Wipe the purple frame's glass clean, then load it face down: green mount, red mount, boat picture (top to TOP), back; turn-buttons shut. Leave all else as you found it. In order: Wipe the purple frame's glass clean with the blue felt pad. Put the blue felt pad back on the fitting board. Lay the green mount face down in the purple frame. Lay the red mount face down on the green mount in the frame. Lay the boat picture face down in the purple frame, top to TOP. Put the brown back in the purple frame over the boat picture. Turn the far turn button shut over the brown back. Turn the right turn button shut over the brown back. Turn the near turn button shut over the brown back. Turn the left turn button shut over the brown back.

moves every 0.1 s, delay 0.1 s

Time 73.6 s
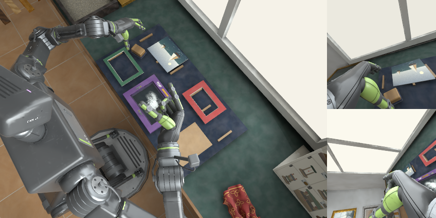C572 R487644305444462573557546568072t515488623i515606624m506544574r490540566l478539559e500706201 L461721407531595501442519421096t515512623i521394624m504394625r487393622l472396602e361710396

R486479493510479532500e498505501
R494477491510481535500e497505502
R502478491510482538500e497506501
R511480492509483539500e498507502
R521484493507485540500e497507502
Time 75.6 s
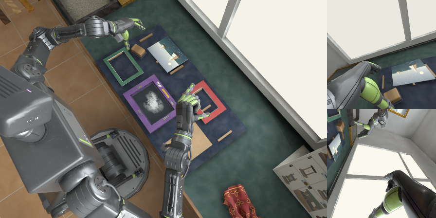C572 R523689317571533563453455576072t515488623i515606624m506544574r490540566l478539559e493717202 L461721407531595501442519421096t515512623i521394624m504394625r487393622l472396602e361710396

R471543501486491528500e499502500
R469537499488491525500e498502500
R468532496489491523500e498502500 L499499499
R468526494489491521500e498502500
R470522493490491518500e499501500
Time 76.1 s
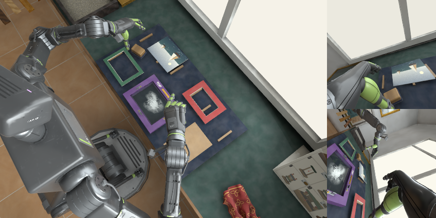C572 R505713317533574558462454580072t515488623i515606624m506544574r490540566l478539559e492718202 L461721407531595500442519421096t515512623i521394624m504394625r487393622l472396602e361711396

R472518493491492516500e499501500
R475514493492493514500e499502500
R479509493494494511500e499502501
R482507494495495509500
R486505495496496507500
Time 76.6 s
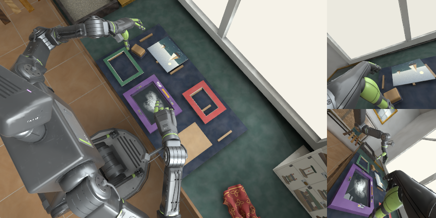C572 R491722313504587548463456582072t515488623i515606624m506544574r490540566l478539559e491719202 L461721407531595501442519421096t515512623i521394624m504394625r487393622l472396602e361711396

R490502496498497505500
R494501497499498503500
hold
hold
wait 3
R499498499
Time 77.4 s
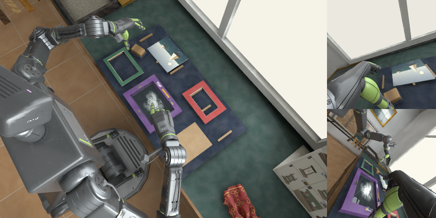C572 R487723311496589546463456582072t515488623i515606624m506544574r490540566l478539559e491719202 L461721407531595501442519421096t515512623i521394624m504394625r487393622l472396602e361711396

hold
hold
hold
R499502499t500510502i500490502 L499502499t500490501i500510501m500511500r500511500l500508504
R499505499t500512502i500489502 L499505499500499500500t500489501i500512501m500512500r500512500l500509505
R499507499t500513501i500487500 L499507499t500487501i500513500m500512500r500511500
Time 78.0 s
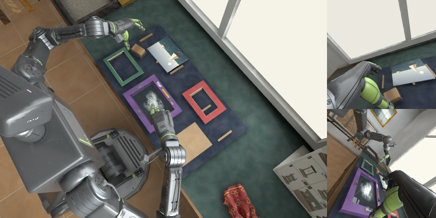C572 R487724311496589546463456582063t515494624i515599625m506544574r490540566l478539559e491719202 L461722407531595501442519420090t515506624i521401626m504400625r488400622l472400605e361711396

R499508499t500509497i500489493 L500508499t500494500i500503500m500501500r500506500l501505502
R499509499t500509492i500489488 L499509499t500488501i500505501m500504500r500507500l501506502
R500510499t500511485i500490484 L499510499t500496500i500504500m500505500r500504500l500502501
R500511499t501511491i500498500 L499510499t500498500m500505500r500503500l500503501
R499511499499500500500t500513497i501489498m500500498r500501498l501501498 L499510499t500500499i500499500m500501500
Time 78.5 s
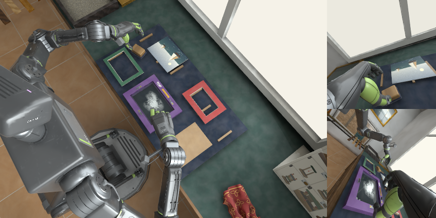C572 R487729311496589546463456582034t516513614i515579611m506544574r490540566l478539559e489721201 L461728407531595501443519420067t515493625i521412626m504410625r488411622l472408608e359713394

R499510499t500501495i501499495m501500500r500501500l501500500 L500510499t501483499i500507500m500505500
R499509499t500505496i501494496m500500499r500500499l500500499 L500509499t500501500i500501500m500501500r500501500
R499508499t501512494i502490497m500500497r500500497l500500498 L499508499t500505500m500501500
R500507499t499497501i499501499m500500501r500500501l500500501 L499507499e498499500
R500506499t500492498i499507497m500500502 L499506499
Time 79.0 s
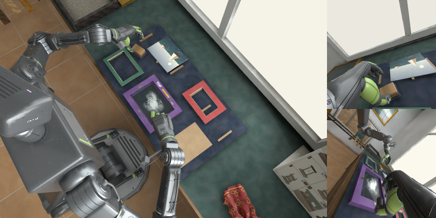C572 R486735311496589545463457582015t516526608i517568609m506544572r490541563l479539557e486722200 L461733407531595501443519420064t515492625i521414626m504413625r488412622l473410609e358714393

R499504499t500490499 L499504500
R499502499
hold
R500499500
L500499499
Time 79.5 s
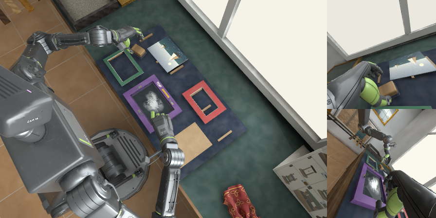C572 R486737311496589545463457582030t516516607i516578607m506544574r490541566l479539560e486723200 L461735407531595501443519420065t515493624i521413626m504413625r488412622l473410609e357714393

R499501500t500504499i500495500 L500500499r500503500l500503500
R498510500 L500507501t500492500i500503500m500502500
R497519501t501505499i501495500 L501516502t500497500m500503500
R496522501t501504500i501495501 L501522502500501501500t500489500i500505500m500504500
R497520501i501495500 L501523503t500501500i500501500m500502500
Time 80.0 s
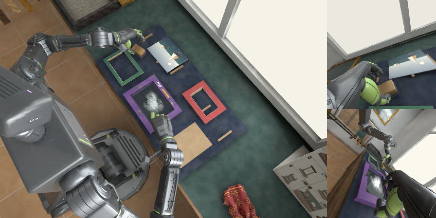C572 R486743312496589545463457582023t516520606i517572607m506544574r490541566l479539560e484724200 L461740407530595501443519420058t515489625i521416626m504415625r488415622l473414609e357716392

R498511501t500502500i500495500 L502520503
Rt500502500i500495500 L501516502500501499500
Rt500503500i500495500 L500508500
Rt501504500i501495500
Rt501504500i501495500
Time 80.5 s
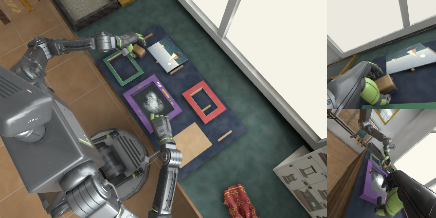C572 R485747312496589545463457582014t517525606i518564608m506544574r490541566l479539560e482726200 L462749409530595500441519421058t515490625i521417626m504416625r488415622l473414609e356718389

Rt501504500i501495500 Lt500495500i500505500m500505500r500505500l500506500
Rt500504500i500495500
Rt500504500i500495500 Li500505500m500505500r500505500l500506500
Rt500504500i500495500 Lt500496500i500505500m500505500r500505500l500506500
Rt500504500i501495500 Lt500496500i500505500m500505500r500505500l500506500
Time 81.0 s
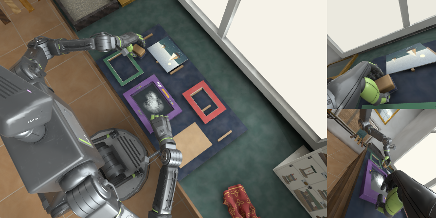C572 R485747312496589545463457582004t518531607i518557608m506544574r490541566l479539560e482726200 L462749408530595500441519421048t515485625i521422626m504422625r488421622l473421609e356719389

Rt500504500i501495500 Lt500496500i500506500m500505500r500505500l500506500
Rt500504500 Lt500496500i500506500m500505500r500505500l500506500
Rt500504500 Lt500496500i500506500m500505500r500505500l500505500
Rt500504500 Lt499500500i500501500m500505500r500505500l500505500
Rt500504500 Lt500493499i500505499m500502499r500507500
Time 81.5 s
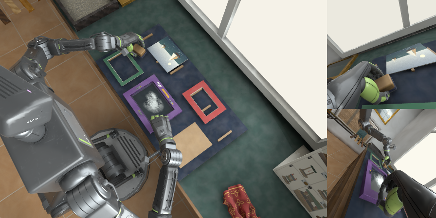C572 R485747312496589545463457582000t518537607i520551608m506544574r490541566l479539560e482726200 L462749409530595500441519421038t515482625i521429626m504429626r488429622l473430609e356718389

Rt500505499 Lt501478495i500511497m500504498r500505500
Rt500502498i500498498 Lt503466489i499517495m500507497r500504499
Rt500503498i500496498m500500497r500500497l500500497 Lt503463487i499519494m500508497r500506498
Rt500502498i500497498 Li499521494m500510497l500502500
Rm500500497r500500497
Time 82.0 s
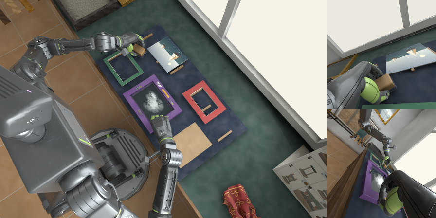C572 R485747312496589545463457582000t517540606i519551608m506544572r490541564l479539557e482726200 L462749409530595500441519421034t517479624i520429625m504430625r487432622l473433609e356718389

Rm500500497r500500497l500501498 Lt501465488
hold
Rm500500498r500501498 L500497500
R500500499t501502499 L500487499
R500501499 L500476498
R500502499i500499499 L503468490501501500500t500465487
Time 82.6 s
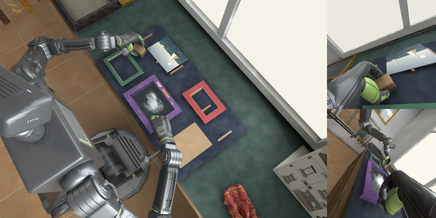C572 R485747312496589545463457582000t517539606i519551608m507544568r490541561l478540555e482726200 L462747409530595500441519421034t517479624i520429626m504431625r487432622l473435609e356718390

R499502499t500501499 L506467480501503500500
R499502499 L510479467500505501500
R500503499 L513492457500507501500t499465488e520509498
R500503500 L515498453500508500500e522512494
R499502500 L515499453500508500500e524514492
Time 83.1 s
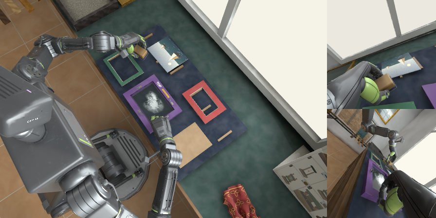C572 R485749312496589545463457582000t517539606i519551607m507544568r490541561l478540555e481726200 L466735395530595499436519426034t517479624i520429626m504431625r487432622l473435609e364719391

R499502499t500502499 L515499454500508500500e527515490
R500502499 L515499453499508500500e529515489
R500502499 L515499453499507500500e530514487
L515499454500507500500t498465488e530512486
R499502500t501503499i501497498m500500498r499500498l500501498 L514499457500507500500
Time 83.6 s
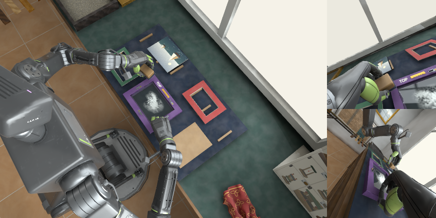C572 R485750312496589545463457582000t517540605i519551607m507544568r490541561l478540555e481726200 L475735369529595494426519435034t516479624i520430626m504431625r487432622l473435609e379727386

R499503500t500501500i500498499r499500499 L512502462500506500500
R499503500t501507496i501492495m500500499l501500500 L507510476500504500500
R499503500t502513492i503487491l501500500 L503516491
R499503501t503516490i503484488m500501499r500501498l500500499 L500512499499501499500
Rt503515490i502485489m500501498l500501498 L499504500
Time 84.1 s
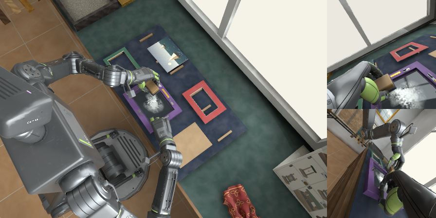C572 R485750312496589545463457582000t517541604i521550606m507544567r490541560l479541554e480726200 L481738353528596492420519442034t514479624i520430626m504431625r487431622l473435609e388732379

Rt503511493i503489492m500500497r500501497l500501498
Rt502506496i502493495m500500497l500501498
Rt502501499i501497499m500500497r500501498l500501498
Rt501498501i500501501m500501497r500501498l500501498
Rt501498501i501501501m500500501r500501500l501499500 L500499501
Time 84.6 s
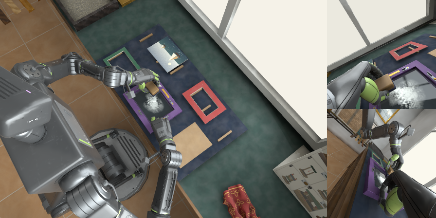C572 R485751312496589545463457582000t516540604i520551606m507545562r490543556l478542551e480726200 L481740352529595491420519443034t514479624i520430626m504431625r487431622l473435609e387732379

Rt502504497i502495496m500499504r500499503l501498502
Rt502511493i503488491 L500500501
Rt503514491i502486489m500500501r500500501l500500501
Rt503512493i501489493m500501498r500501498l500501499
Rm500500497l500501498
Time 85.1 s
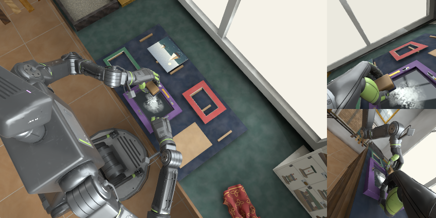C572 R485751312496589545463457582000t516541603i520551605m507544565r490543558l478541552e480726200 L481740353529595491420519443034t514479624i520430626m504431625r487431622l473435609e386732379

Rt503507496i503493496m500500497r500501498l500501498 L498503500
Rt502502498i502497498m500501497r500501498l500501498 L497511500
Rt501497501i501501501m500501497r500501498l500501498 L496515500
Rt501496502i501503502m500501500r499500500l501500500 L497513500500501500500
Rt501499500i500500501m500499504r500499503l501499503 L498509499
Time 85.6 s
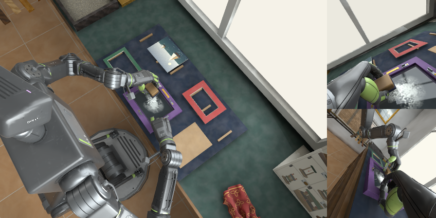C572 R485751312496589545463457582000t516540603i521552606m507545560r490544554l478543549e480727200 L480745353529595491420519443034t514479624i520430626m504431625r487431622l473435609e384733378

Rt502506497i501492495m500499505r500498504l501498504 L499507500
Rt503512492i503486489r500499502l501499502 L499506500
Rt503512493m499500500r500500499 L499506500
Rt502509495i503492494m500500497r500501498l500501498
Rt500496504i500505504m500499508r500498508l500498506
Rm500499511l500498508
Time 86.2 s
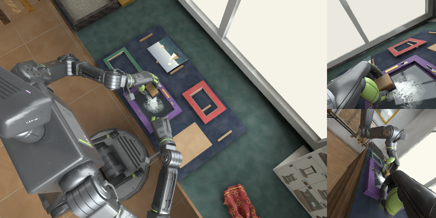C572 R485751312496589545463457582000t516541602i520551605m506544563r490543557l478541552e480727200 L480747353529595491420519444034t514479624i520430626m504430625r487431622l473435609e382733378

L504505494
Rt501497503 L511505484e518506490
Rt501498503i500499500r500500501 L518504473e527508484
Rt501499503 L522504467t503466489e531509478
Rt502498501i500498498 L521504465e530508475
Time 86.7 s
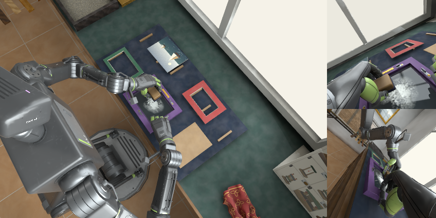C572 R485751312496589545463457582000t516540604i520555609m506543574r490540566l478539559e481727200 L484746347529595491420519444034t512479624i520430626m503430625r487430622l473435609e389735374

Rt502506497i501491494m500500497r500500498l501500498 L517503465
Rt503512493i503486489r500500497 L504503476
Rt503513492i503486489m500500497r500500497l501500497 L485503498
Rt503511493i503488492m500500497r500500497 L474503517
Rt502507497i502492496m500500497r500500497l501501498 L472502530
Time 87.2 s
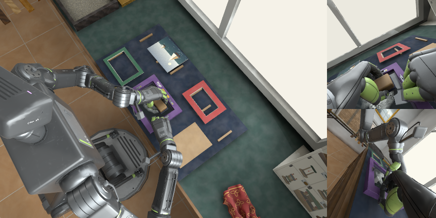C572 R486751312496589545463457582000t517542603i519552605m506544571r490540563l479539557e480727200 L488746334529595491420519444034t515479624i520430626m504430625r487431622l473435609e397738366

Rt501502499i501497499m500500497r500500497l501501498 L472502531e465491524
Rt501497501i501501501m500500497r500500497l500500498 L471502527e465489522
Rt501496502i500503502m500500497l500500498 L479502511
Rt502503499i501496498r500501498 L494502487t498465488i501522493m501509497r501506498
Rt502510495i502489492m500501499l500501499 L508502471
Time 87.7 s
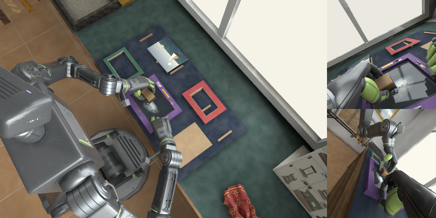C572 R485751312496589545463457582000t517540603i520553607m506544566r490540559l479540554e480727200 L475746346529595491420519443034t516479624i520430626m504431625r487432622l473435609e380735376

Rt503513492i503486489m500501498l500501499 L518502465
Ri503488491r500501499l500501499 L519503465
Rt503509495i503492495m500500497r500501497l500501498 L514503465i499520494r500507498e527507475
Rt502504498i502496498m500500497 L502503478
Rt501499500i501500500r499501498l500501498 L485503500t503466489
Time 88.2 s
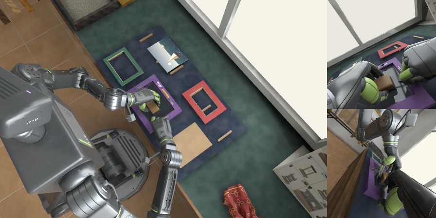C572 R485751312496589545463457582000t516541603i519551605m506545563r490542557l478541552e480727200 L482746329529595491420519443034t513479624i522430626m504430625r487430622l473435609e394740364

Rt501495502i500504502m500501498r499501498 L474503520
Rt501498501i499501501m500500502r500501501l500500501 L472502531
Rt502505497i501493495m500499504r500500503l501499502 L475502533e466488526
Rt503513493i503486490 L478502530e468485525
Rm500500501r499500500 L485501522
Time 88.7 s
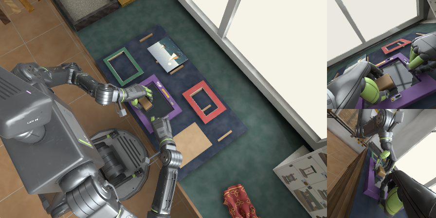C572 R485751312496589545463457582000t517541602i522552606m506544563r490543556l478542551e480727200 L471746338529595490420519443034t516479624i521430626m504430625r487431622l473435609e381738371

Ri500490494m500501499r500501499l500500499 L492501511
Rt503508495i502492495m500500497r500501498l500501498
Rt503504498i502496498m500500497r500501498
Rt502499501i501500501m500501497r500501498l500501498
Rt501495503i499504503r500501498 L500495502t499465488i499521493r501506498
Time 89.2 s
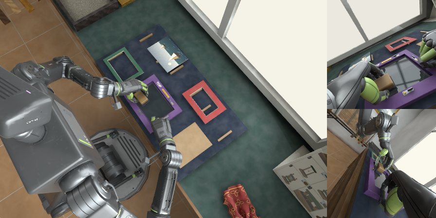C572 R485751312496589545463457582000t516541602i520551605m507544562r490543556l478542550e480727200 L467746343529595490420519443034t516479624i521430626m504430625r487431622l473435609e375735376

Rt501502499i499498499m500500502r500499501l500499502 L500482502
Rt503509495i502490493m500499504r500499503l501499503 L499472508501499500500
Rt503512492i503487490m500499503r500499502l501499502 L498471522501497500500
Rt502510494i503490493m500501499r500501499l500500499 L497478537500494500500
Rt502506497i502494497m500501497r500501498 L495489547500493500500
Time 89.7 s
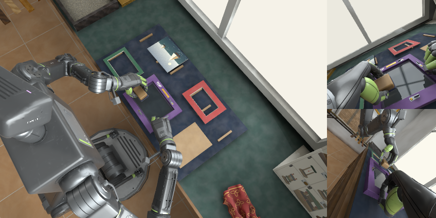C572 R485751312496589545463457582000t517541602i520552605m507544564r490543557l478542552e480727200 L467737348529595492421519442034t515479624i521430626m504430625r488431621l473435609e379733379

Rt501501500i501498500r500501498l500501498 L495497552500492500500e474480520
Rm500501498r499501498 L495499553500492500500
Rt502508495i499493496m500500501r499500500l501500500 L495498553500492500500
Rt503511492i502489492l501500501 L495499553500492500500
Ri504490492m500499502 L496499553501491500500
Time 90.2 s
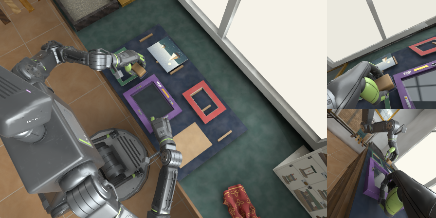C572 R485751312496589545463457582000t517541603i519552605m507546561r490544554l478542549e480727200 L464734376530595496430518431034t514479624i521430626m504430625r488431621l473435609e367722388

Rt502507495i502493495m500501499r500501499l500501499 L496498553501491499500
Rt502503498i502497498m500501497r500501498 L496501550500492499500
Rt501498501i501501501r500501498l499501498 L496506546500493500500e490489506
Rt500495503i500505503m500500499l500500499 L497512533501495500500
Rt501501500i500499500m500499504r500499502l501498503 L499519515
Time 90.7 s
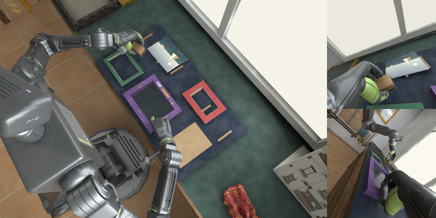C572 R485751312496589545463457582000t517541602i521552605m507546559r490544554l477543549e480727200 L462736405530595500441518421034t514479624i521430626m504430625r488431621l473435609e359715392

Rt502508496i502490493m500498505r500499503 L499518503
Rt503513493i503485490m500499503 Lt502465488r500506498
Ri503488492 L500501498
Rt502510494i503490494m500501498r500501498l500501499
Rt501506497i502494497m500501497l500501498
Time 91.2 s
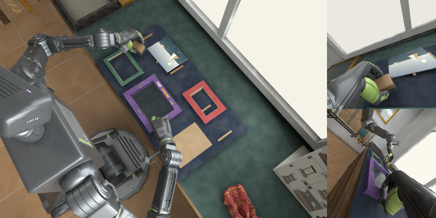C572 R485751312496589545463457582000t517541602i520552605m507545563r490543557l478541552e480727200 L462742409530595501443519420034t515479624i521430626m504430625r487431621l473435609e357716391

Rt501501500i501498500r500501498
Rt500496502i499503502m500501497r500501498l500501498
Rt501502498i498498499m500500501r500499500l501500501 L500498498
Rt502509494i501490493m500499503r500499502l501499502
Rt502511493i502487491r500499502
